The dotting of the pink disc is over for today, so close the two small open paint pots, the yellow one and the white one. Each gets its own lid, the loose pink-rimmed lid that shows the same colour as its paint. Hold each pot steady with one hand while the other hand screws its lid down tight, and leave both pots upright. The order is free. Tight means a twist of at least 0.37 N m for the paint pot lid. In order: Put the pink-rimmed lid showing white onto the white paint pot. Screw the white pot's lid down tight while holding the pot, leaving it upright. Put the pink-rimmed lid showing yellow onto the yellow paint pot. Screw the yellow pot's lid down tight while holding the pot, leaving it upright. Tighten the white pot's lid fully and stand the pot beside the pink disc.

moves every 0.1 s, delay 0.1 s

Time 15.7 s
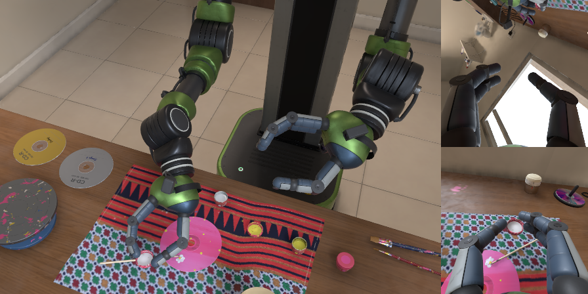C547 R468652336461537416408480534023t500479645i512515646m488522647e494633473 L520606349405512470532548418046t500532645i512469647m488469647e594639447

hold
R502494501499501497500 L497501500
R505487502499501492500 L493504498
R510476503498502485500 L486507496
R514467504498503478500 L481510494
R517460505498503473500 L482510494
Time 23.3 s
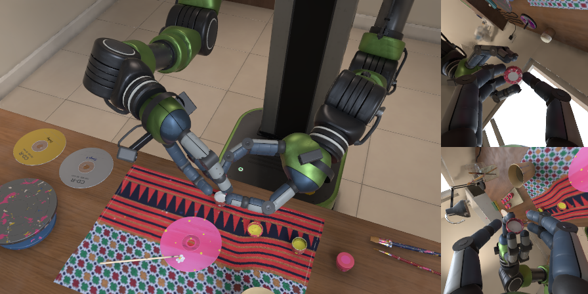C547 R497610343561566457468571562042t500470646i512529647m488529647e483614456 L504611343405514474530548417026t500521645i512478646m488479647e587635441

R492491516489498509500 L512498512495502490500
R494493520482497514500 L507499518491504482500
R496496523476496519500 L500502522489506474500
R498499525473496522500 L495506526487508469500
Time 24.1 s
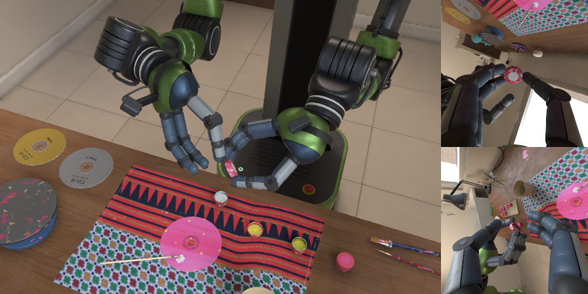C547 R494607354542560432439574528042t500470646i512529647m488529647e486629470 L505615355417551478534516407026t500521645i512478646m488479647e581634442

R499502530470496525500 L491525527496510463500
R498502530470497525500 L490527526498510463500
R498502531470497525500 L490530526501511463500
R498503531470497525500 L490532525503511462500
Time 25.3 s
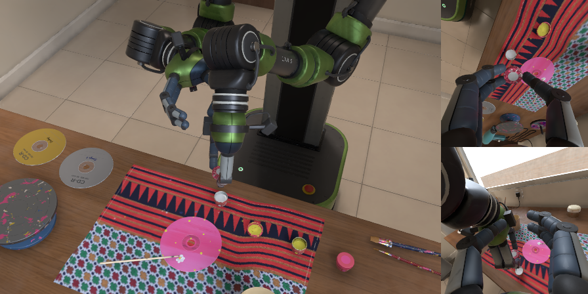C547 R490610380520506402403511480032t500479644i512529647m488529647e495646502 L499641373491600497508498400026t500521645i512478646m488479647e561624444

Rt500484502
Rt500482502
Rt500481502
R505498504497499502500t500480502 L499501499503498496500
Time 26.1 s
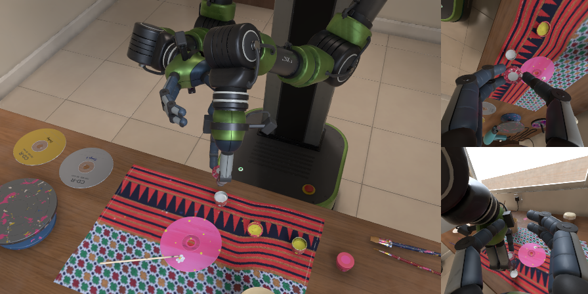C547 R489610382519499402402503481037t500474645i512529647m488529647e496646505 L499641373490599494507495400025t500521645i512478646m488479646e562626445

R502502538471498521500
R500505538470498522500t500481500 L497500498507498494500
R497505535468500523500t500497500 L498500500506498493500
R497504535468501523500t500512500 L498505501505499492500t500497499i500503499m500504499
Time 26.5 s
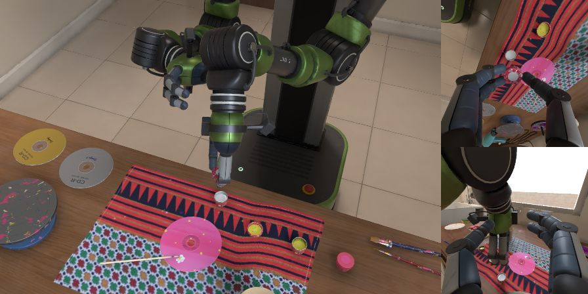C547 R490610392523476406404476483058t500453646i512529647m488529647e500648514 L499641373493600497508498400025t500521645i512478646m488479646e560623443

R497503535467501523500t500516500 L499513502505499491500
R497503535467502522500 L499518502504500492500
R497503535467502522500t500507499 L500521502
R496503534467502522500 L501518501
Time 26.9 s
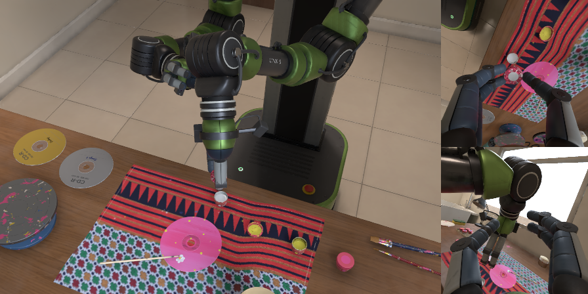C547 R489611403531452418413450497044t500468646i512529647m488529647e502649519 L498645373502600502509502400026t500521645i512478646m488479646e557620442

R497503533467503521500 L502512501
R497503532466503521500 L502506500
R497503531466503521500
R496502531466504521500
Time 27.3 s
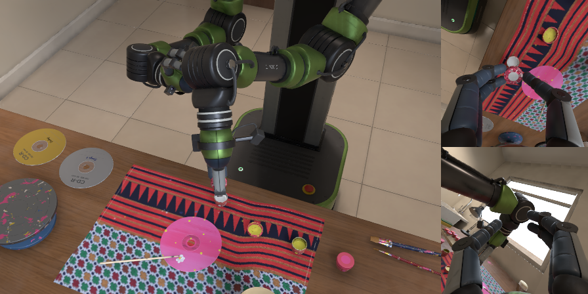C547 R488611414542434437427435519042t500470645i512529647m488529647e503649520 L499649373504600503508503400026t500521645i512478646m488479646e558621442

R496501530466504521500
R497501529467504521500
R497501528467505521500
R497501527467505521500
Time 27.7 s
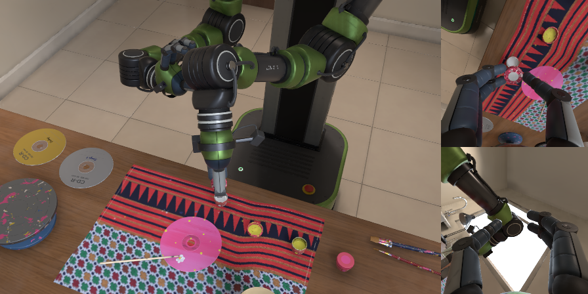C547 R486612423555427460443432546042t500470645i512529647m488529647e501649519 L499649373503600503508503400026t500521645i512478646m488479646e558621442

R497500527466505521500
R497500526467505521500
R497500525467505521500
R497501525469506519500
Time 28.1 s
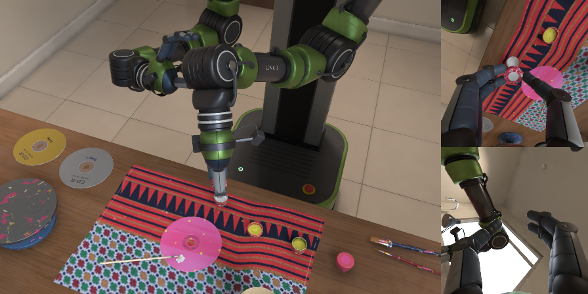C547 R485612432570431482461442571042t500470645i512529647m488529647e499648517 L499649373503600503508503400026t500521645i512478646m488479646e558621442

R496502525471506517500 L501499501
R494507527478504508500
R491514530487502496500
R490519530495500486500
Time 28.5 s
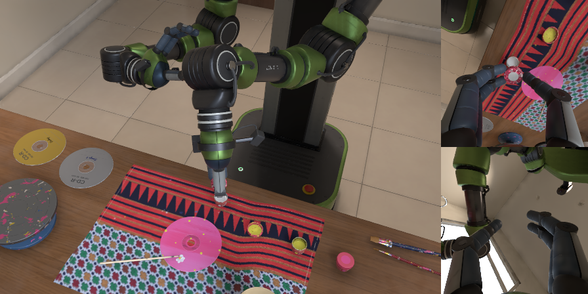C547 R484614440580440496474459587042t500470645i512529647m488529647e498648517 L499649373503600503508503400026t500521645i512478646m488479646e558621442

R490520527501498481500
R492516520502498483500
R495510512502498489500
hold
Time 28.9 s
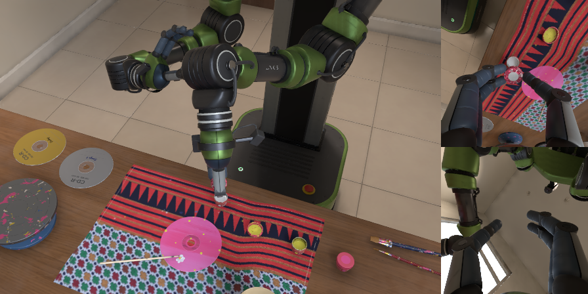C547 R481619448568427497466465587042t500470645i512529647m488529647e502649521 L499649373503600503508503400026t500521645i512478646m488479646e558621442

hold
hold
hold
hold
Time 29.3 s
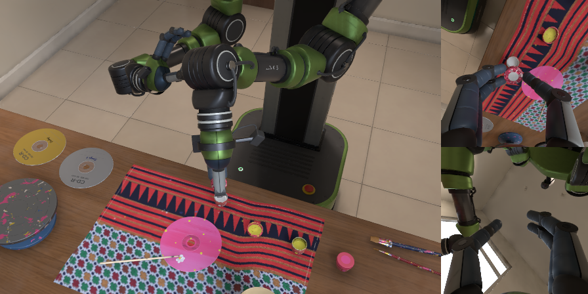C547 R480620448566425497464466587042t500470645i512529647m488529647e502649522 L499649373503600503508503400026t500521645i512478646m488479646e558621442

hold
hold
R502499500 L502500500
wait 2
L502505501499500501500t500495499i500504499m500505499
L503511503497500501500t500494499
L505520504496501502500
L505525505495501503500
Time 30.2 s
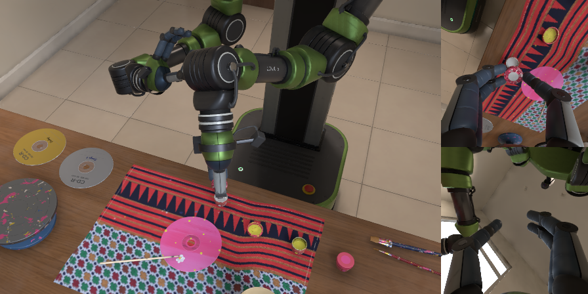C547 R480620448566425497464466587042t500470645i512529647m488529647e502649522 L499651373503600501508501400025t500521645i512478646m488479647e559623444

L505526504
L503523503
L502518501
L501513500
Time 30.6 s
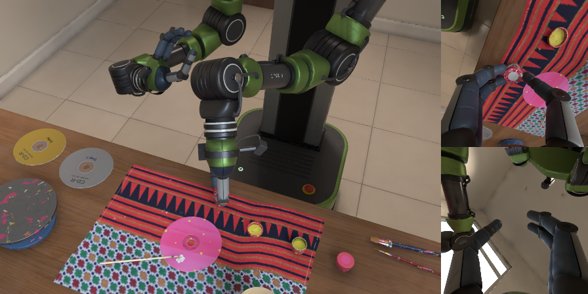C547 R480620448566425497464466587042t500470645i512529647m488529647e502649522 L500659374501600498508498400025t500521645i512478646m488479647e563627447

L502509500
L502506501500501500500
L501503501500504500500
L501502501500508500500
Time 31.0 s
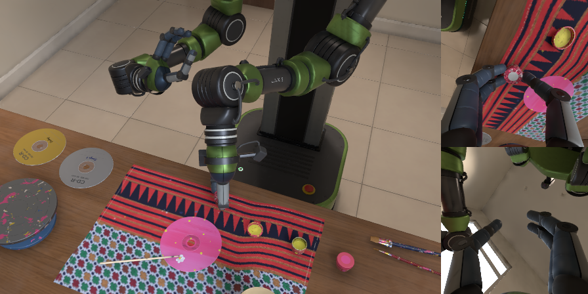C547 R480620448566425497464466587042t500470645i512529647m488529647e502649522 L500662374500600498507498400025t500521645i512478646m488479647e563627447

L501501501500512500500t500494498m500506498
L501501501500516500500t500493497i500505499m500507498
L501501500500516500500t500492497i500506499
L501500500500515500500
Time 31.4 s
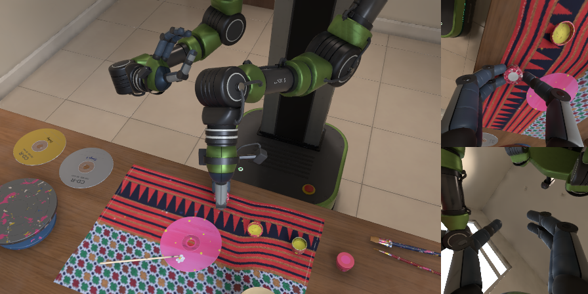C547 R480620448566425497464466587042t500470645i512529647m488529647e502649522 L500662374500600498495498400025t500521645i512478646m488480646e565629448

L501497501500511500500
L502492501
L501484501
L501477500t500495499i500504499m500505499
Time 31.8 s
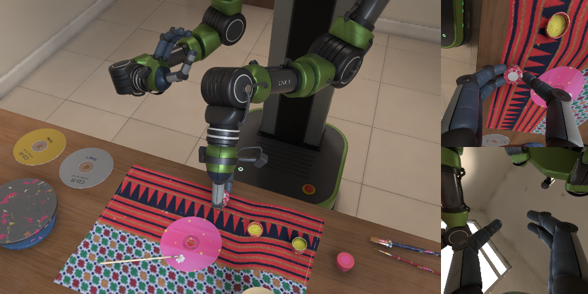C547 R480620448566425497464466587042t500470645i512529647m488529647e502649521 L500661374500600498484498401025t500520645i512478647m488479647e566629448

L501474501
L501476501
L501483501
hold
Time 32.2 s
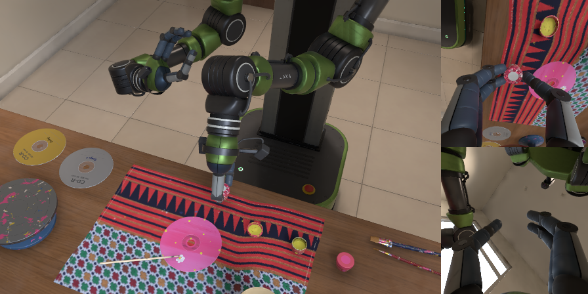C547 R480620448566425497464466587042t500470645i512529647m488529647e502649522 L500654374500600498483498401025t500521645i512478647m488479647e564628446

hold
hold
L501498501
hold
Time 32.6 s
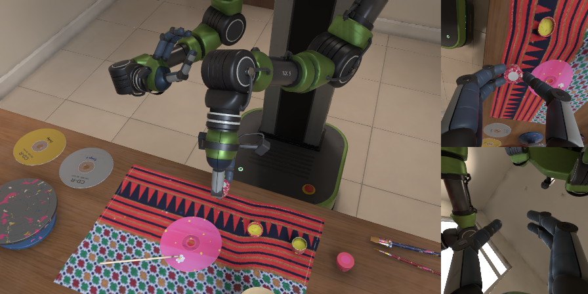C547 R480620448566425497464466587042t500470645i512529647m488529647e502649522 L500653374500600498483498401025t500521645i512478647m488479647e564628446

hold
hold
hold
hold
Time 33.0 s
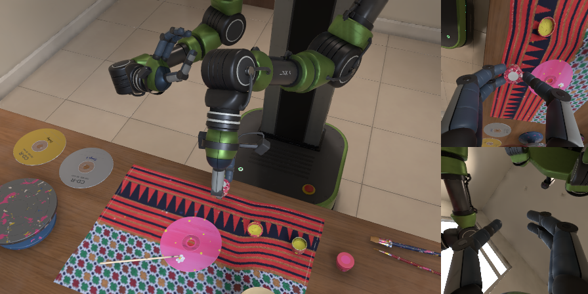C547 R480620448566425497464466587042t500470645i512529647m488529647e502649522 L500653375500600498483498401025t500521645i512478647m488479647e564628446

hold
hold
hold
hold
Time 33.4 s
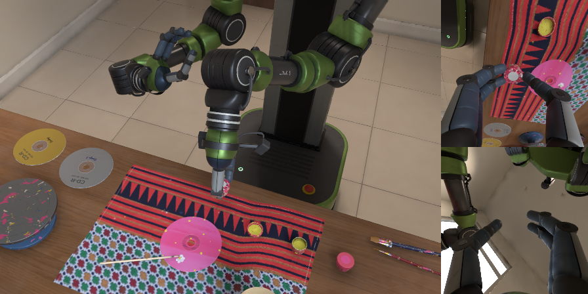C547 R480620448566425497464466587042t500470645i512529647m488529647e502649522 L500653375500600498483498401025t500521645i512478647m488479647e564628446

R501500501500500499500 L500498501
R498503503501499496500 L498492505
R494508507502498490500 L494484510500499500500
R487516512504496482500 L488469519500497500500
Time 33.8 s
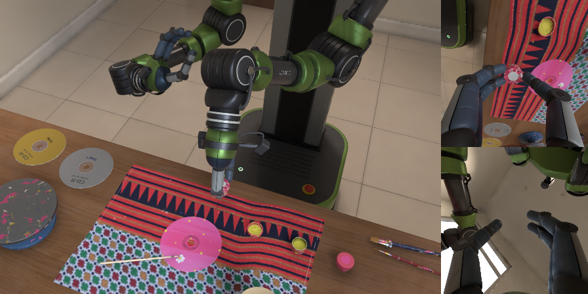C547 R480620449564423497463466587042t500470645i512529647m488529647e503649522 L500652375500600498483498401025t500521645i512478647m488479647e563627446

R481523516505495474500 L482456527500495499500
R476529517505493468500 L477446534501494499500
R472533514504491465500 L473443540501493498500
R468536509502490463500 L469450546501492498500
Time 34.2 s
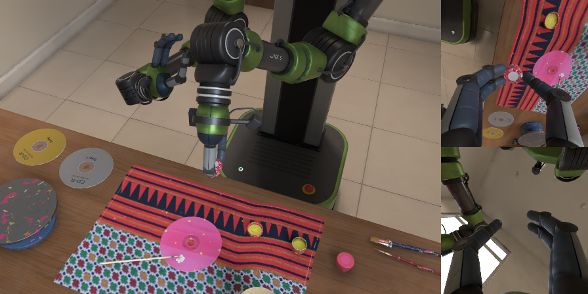C547 R473627453542409496451474583042t500470645i512529647m488529647e504649523 L494639383501600498488498401025t500521645i512478647m488479647e556623447

R464538503501489463500 L464460553501491498500
R461538496501489463500 L459474561501490498500
R459537490500490465500 L454486567502488497500
R464531488500491471500 L451494571502487497500
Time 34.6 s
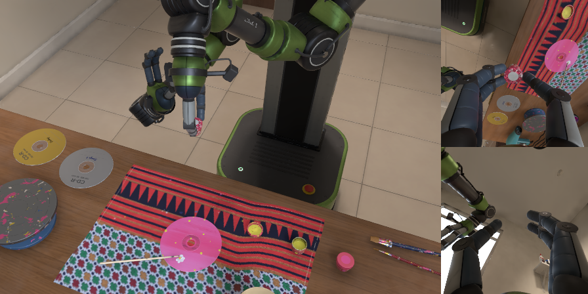C547 R461638454504400497435495576042t500470645i512529647m488529647e500649519 L483627399503600499497499400025t500521645i512478647m488479647e545616453

R472523489500494478500 L450498573502487497500
R483513492500496487500 L450499573501488497500
R492506496 L451500572501488497500
L455503567502488496500
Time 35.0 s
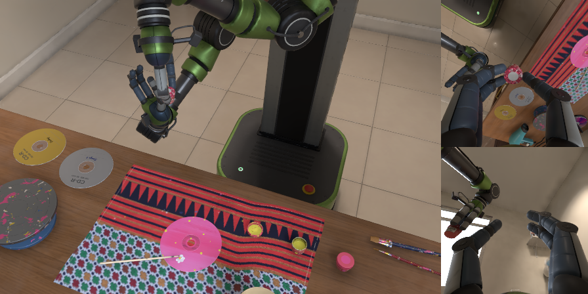C547 R451646450481402497431511571042t500470645i512529647m488529647e495648513 L467627421507600501511501401025t500521645i512478647m488479647e534607463

L458507563503489494500m500506498
L463511556503490493500t500493498i500505499
L467514550503492493500m500507498
L477517540503493494500t500492497i500506498
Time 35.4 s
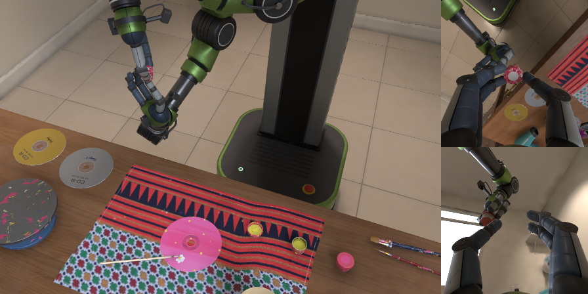C547 R451646450480402497431512571042t500470645i512529647m488529647e495648513 L454629440513599505522502403025t500521645i512478647m488480647e524593471

L486520529502495496500t500493498i500505498m500506498
L495521518t500495499i500504499m500505499
L500520510
L502515504
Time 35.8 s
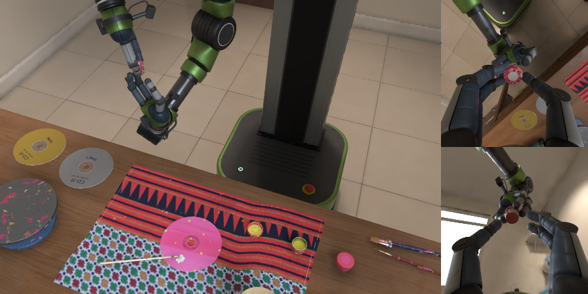C547 R451646450480402497431512571042t500470645i512529647m488529647e495648513 L449635449517598507528502404025t500521645i512478646m488479647e520584474

L503511502
hold
hold
hold
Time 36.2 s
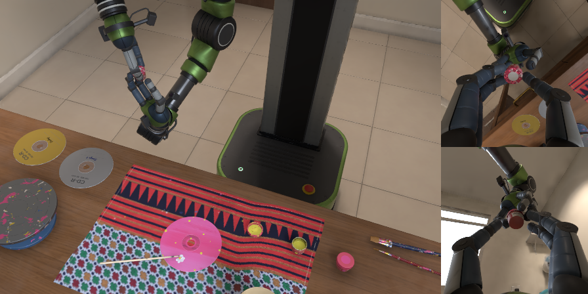C547 R451646450480402497431512571042t500470645i512529647m488529647e495648513 L449639450517598508528503404025t500521645i512478647m488479647e521585474

hold
hold
hold
L503499500
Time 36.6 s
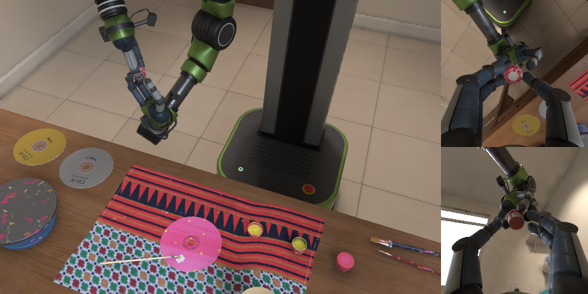C547 R451646450480402497431512571042t500470645i512529647m488529647e495648513 L449639450517598508528503404025t500521645i512478647m488479647e521585474

hold
hold
hold
hold
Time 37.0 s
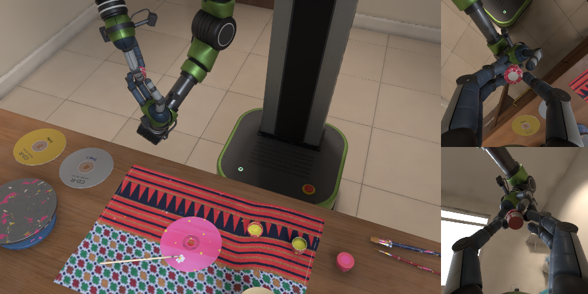C547 R451646450480402497431512571042t500470645i512529647m488529647e495648513 L450639450517598508528503404025t500521645i512478647m488479647e521586474

hold
hold
hold
hold
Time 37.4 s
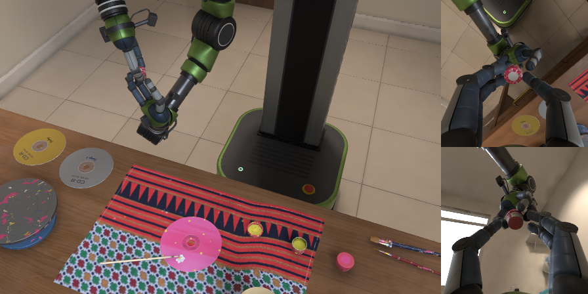C547 R451646450480402497431512571042t500470645i512529647m488529647e495648513 L450639450517598508528503404025t500521645i512478647m488479647e521586474

hold
R502499501t500503500i500496500m500496500
Rt500504500i500495500m500495500
Rt500504500i500495500m500495500
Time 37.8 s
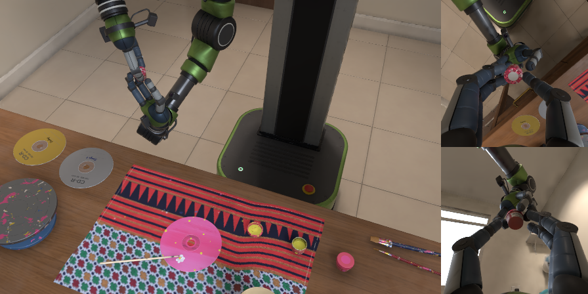C547 R451646450480402497431512571039t500471645i512527647m488528647e495648513 L450639450517598508528503404025t500521645i512478647m488479647e521586474

R502499501t500504500i500495500m500495500
Rt500504500i500495500m500495500
Rt500504500i500495500m500495500
Rt500504500i500495500m500495500
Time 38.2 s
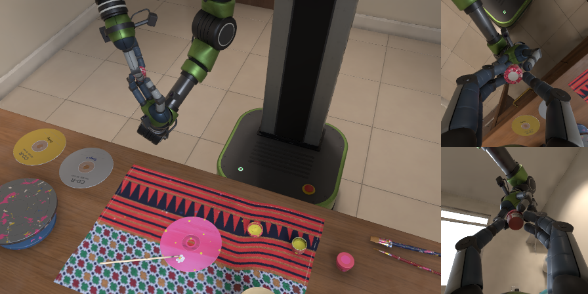C547 R451646450480402497431512571028t500476645i512521647m488522647e495648513 L450639450517598508528503404025t500521645i512478647m488479647e521586474

Rt500504500i500495500m500495500
Rt500504500i500495500m500495500
Rt500504501i500500499m500495500
Rt500499500i500498499m500499499
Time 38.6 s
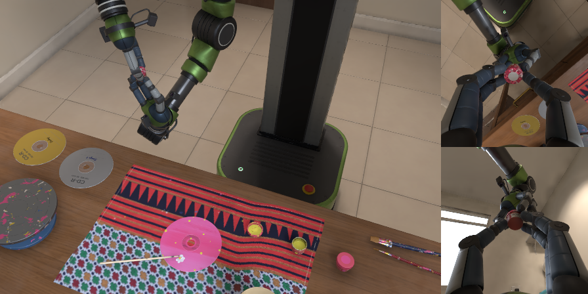C547 R451646450480402497431512571020t500480645i512518647m488517647e495648513 L450639450517598508528503404025t500521645i512478647m488480647e521586474

Rt500506498i500493498m500495498
Rt500512495i500488496m500491496
Rt500513495i500488496m500490496
Rt500512495i500488496m500490496 L501499501500500500500
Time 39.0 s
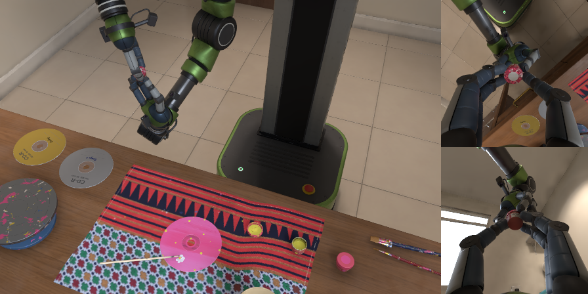C547 R451646450480402497431512571017t500482645i512517647m488516646e495648513 L450639450517598508528503404025t500521645i512478647m488480647e521586474

hold
Ri500487496m500490497
hold
Rt500514495i500485495m500487496 L502499500500501500500t500492497i500504499m500507498
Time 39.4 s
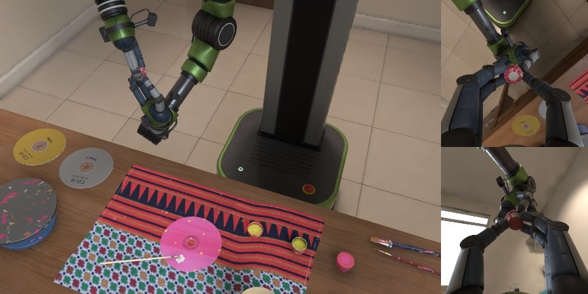C547 R451646450480402497431512571016t500483644i512517647m488515646e495648513 L450639450518598508528503404025t500521645i512479647m488480647e521585474

Rt500516494i500483494m500486495 L502499501500505501500t500490496i500506498m500508497
L502499501501511501500t500489496i500507498
Ri500484494 L501499501503521502500t500491497i500506498
Rt500516493 L501498501504529502500t500493498i500504499m500506498
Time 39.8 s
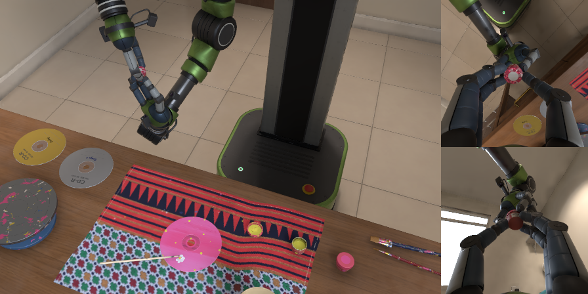C547 R451646450480402497431512571015t500483644i512516647m488515646e495648513 L450639450518598507522503402024t500521645i512479646m488480647e522589474

L501498501505535503500
L501498501505538503500
L502499501506539503500i500505499
L502499501506540503500
